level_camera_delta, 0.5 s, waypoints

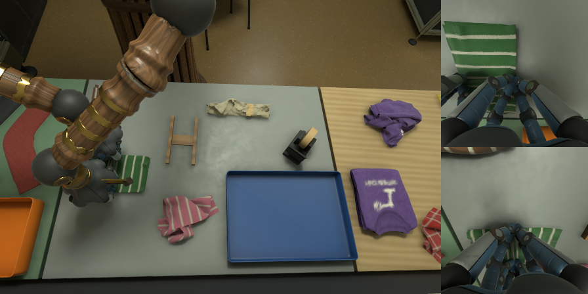R -313 778 282, 1 100 -3, 71 -3 -71, 2, tips 0 -9 182, 8 2 183, 1 13 181, -12 -2 179. L -313 779 152, 0 100 2, 71 2 -71, 3, tips 0 10 183, 12 1 181, -1 -13 180, -8 -2 183. Base. Camera 800, 6 93 37, 100 -7 0

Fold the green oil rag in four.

R501491500499500500498t500529478i455498468m499459470r538502472 L500493500501500500497t500469477i461499470m501540471r545502468 B500500500
